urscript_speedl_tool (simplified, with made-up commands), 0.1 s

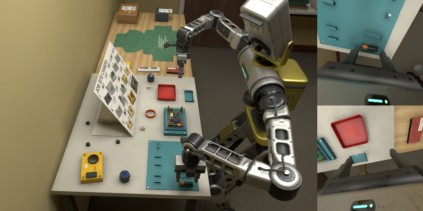R 146 818 1214, -1 100 0, 2 0 100, 110. L 145 902 583, 0 100 0, 100 0 -1, 60. Base. Camera 942, 3 67 74, 100 -4 0

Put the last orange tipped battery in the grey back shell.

right: speedl(in_tool([0.000, 0.000, 0.000, 0.00, 0.00, 0.00]), a=5)
right: rq_move(0)
left: speedl(in_tool([0.000, 0.000, 0.025, 0.00, 0.00, 0.00]), a=5)
left: rq_move(116)
set_base([0.000, 0.000, 0.00])
